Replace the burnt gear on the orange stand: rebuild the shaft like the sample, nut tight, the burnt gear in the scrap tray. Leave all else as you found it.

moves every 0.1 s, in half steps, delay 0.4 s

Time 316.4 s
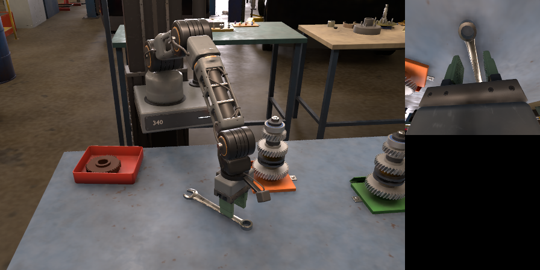C528 R520648433500600500433501426042e491551498

R492480519
R497490510
hold
hold
hold
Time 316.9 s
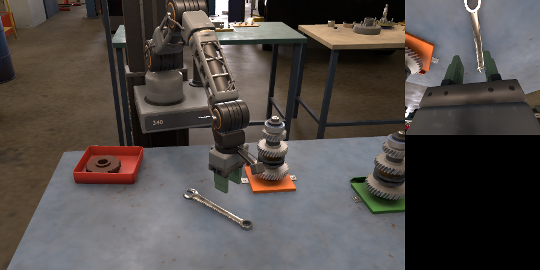C528 R517636440500600500433500426042e489538505

hold
hold
hold
hold
hold
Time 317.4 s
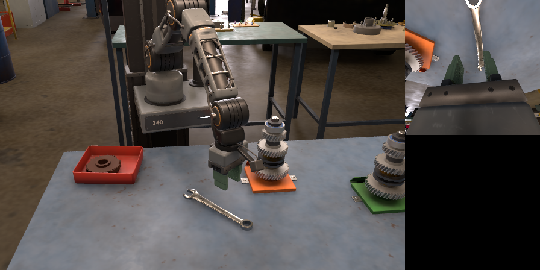C528 R517636441500600500433501426042e489538505

hold
hold
hold
hold
hold
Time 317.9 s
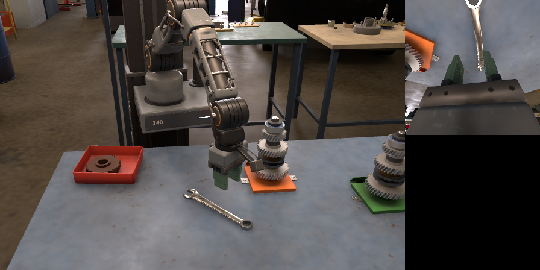C528 R517636441500600501433501426042e489538505

done
